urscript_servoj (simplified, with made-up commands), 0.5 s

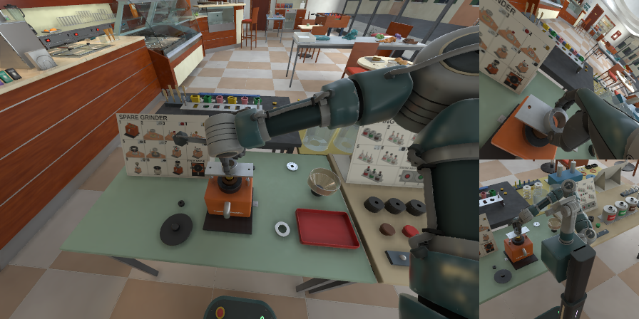R joints 116 15 -111 115 70 -73 104, 482 78 247, 0 0 -100, 100 1 0, 44, tips 15 18 124, 24 76 125, 6 77 125, -10 40 60, -21 40 54. Torso joints 694. Base. Head 6 46. Camera 134 7 636, 69 7 -72, 10 -99 0
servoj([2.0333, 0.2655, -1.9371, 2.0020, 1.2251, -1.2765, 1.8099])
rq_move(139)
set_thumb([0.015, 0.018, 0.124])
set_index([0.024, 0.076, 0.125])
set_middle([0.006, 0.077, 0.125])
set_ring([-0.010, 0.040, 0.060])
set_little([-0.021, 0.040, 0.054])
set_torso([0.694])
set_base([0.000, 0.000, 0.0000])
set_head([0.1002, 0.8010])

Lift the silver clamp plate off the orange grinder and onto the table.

servoj([2.0299, 0.4426, -1.9968, 1.9890, 1.1907, -1.1896, 1.6450])
rq_move(181)
set_thumb([0.017, 0.046, 0.117])
set_index([0.023, 0.063, 0.123])
set_middle([0.006, 0.062, 0.121])
set_ring([-0.011, 0.042, 0.056])
set_little([-0.021, 0.041, 0.051])
